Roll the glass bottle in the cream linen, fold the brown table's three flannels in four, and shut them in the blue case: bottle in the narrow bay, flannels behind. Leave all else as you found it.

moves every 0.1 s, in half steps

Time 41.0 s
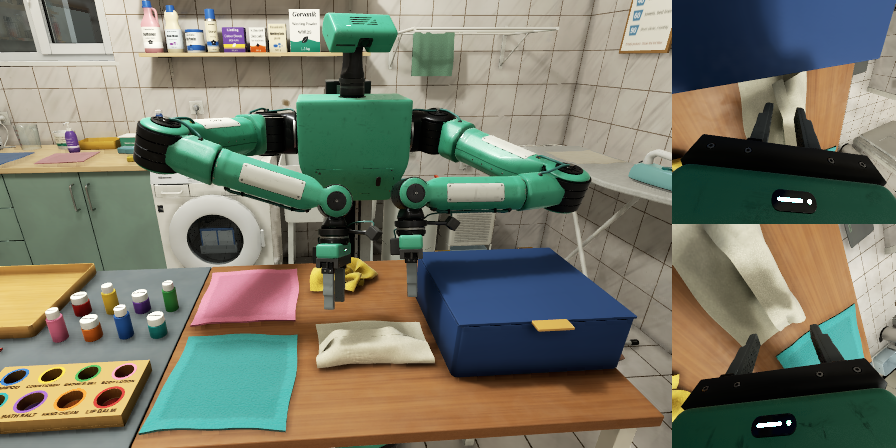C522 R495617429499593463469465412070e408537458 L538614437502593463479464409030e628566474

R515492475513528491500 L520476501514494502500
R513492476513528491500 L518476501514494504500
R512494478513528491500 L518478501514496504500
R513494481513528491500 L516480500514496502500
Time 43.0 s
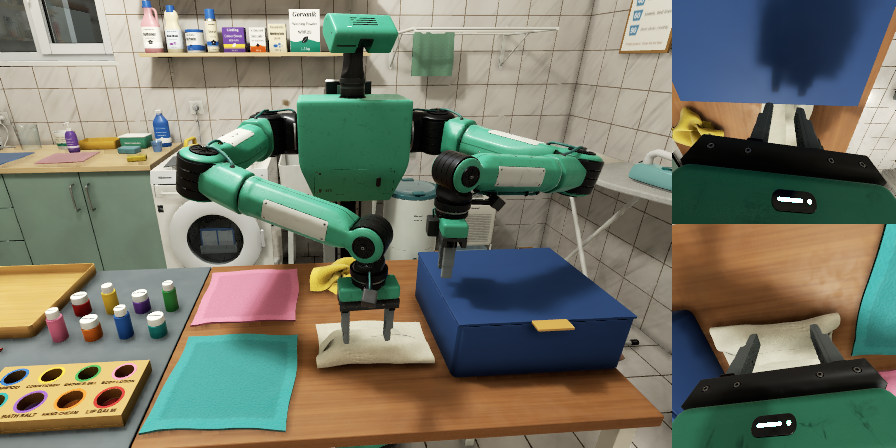C522 R510625410499600500400499493070e429551451 L553600436500600499490499400030e635558477

R502504501501508498500
R499500502500502500500 L499498502
R498498501
hold
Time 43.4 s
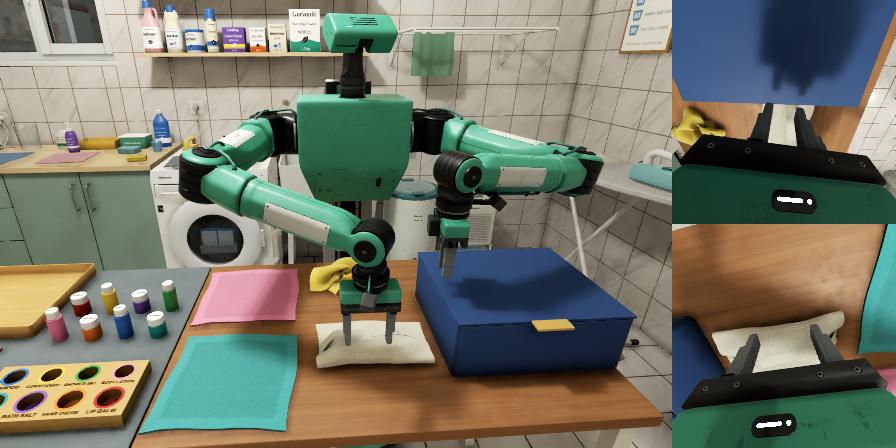C522 R511626410500600500400500496070e429551451 L553600436500600500490500401030e635558478

hold
hold
L497498503
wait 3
R499498512
R498500522
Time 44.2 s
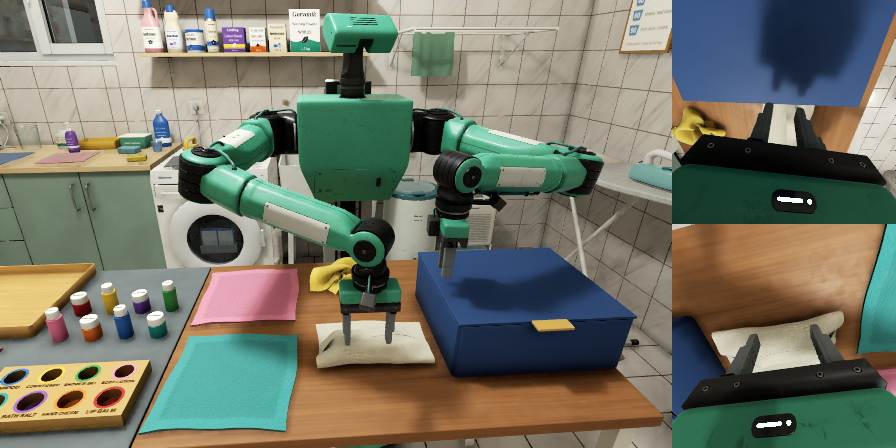C522 R510626410500600500400500496070e429551451 L553600436500600500490500401030e635559477

R497502528
R496506530
R499512529
R498516522
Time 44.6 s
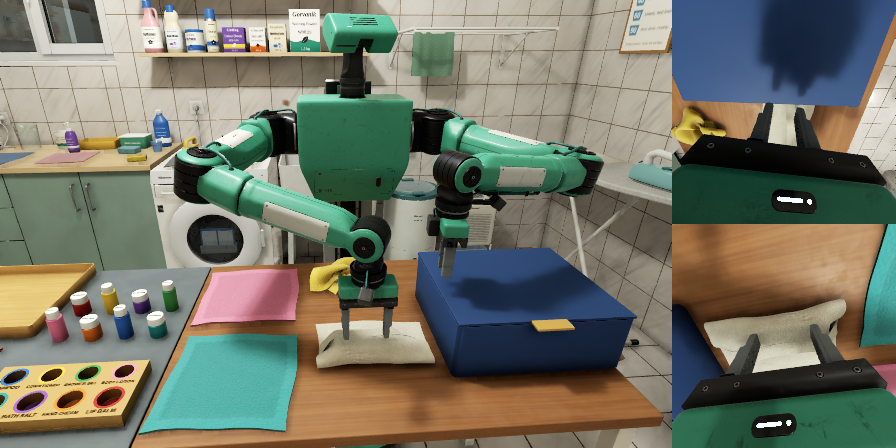C522 R510628417500600500400500496070e427552451 L553600436500600500490500401030e635559477

R498516516501500498500
R497514510 L498498501
hold
R499500502
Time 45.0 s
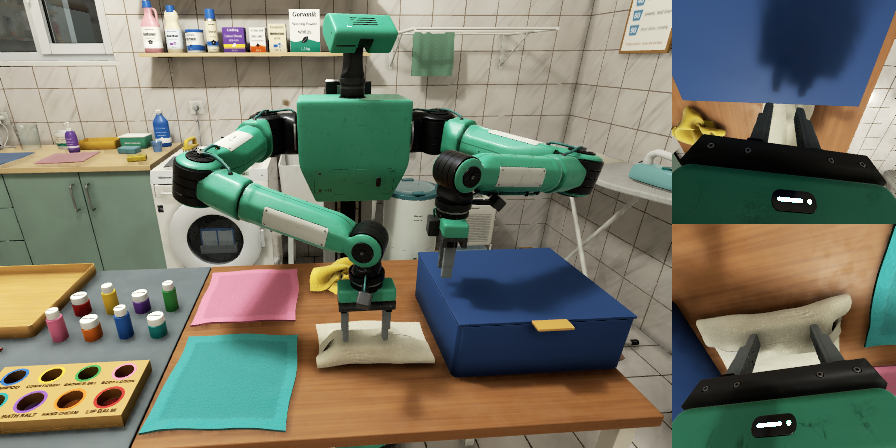C522 R510631418500600500400500496070e426553452 L553600436500600500490500401030e635559477

hold
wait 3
R499500502
R499502502
hold
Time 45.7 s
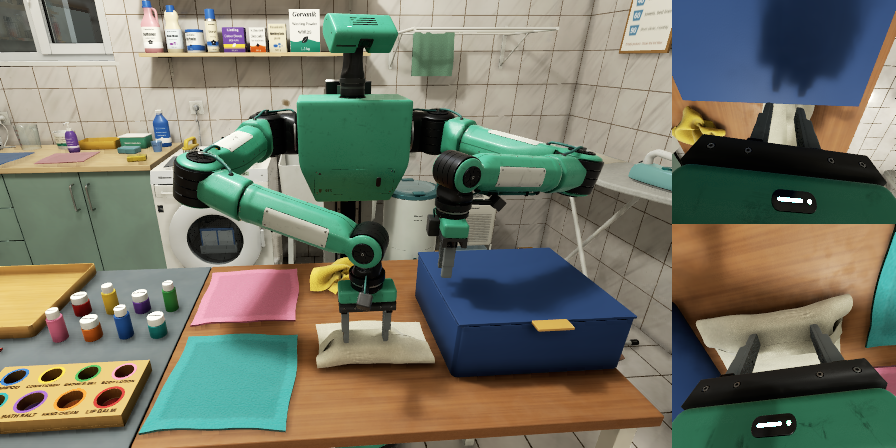C522 R510631418500600500400500496070e426554452 L553600436500600500490500401030e635558477

R498500501
R497502503
R498502506
R499500510
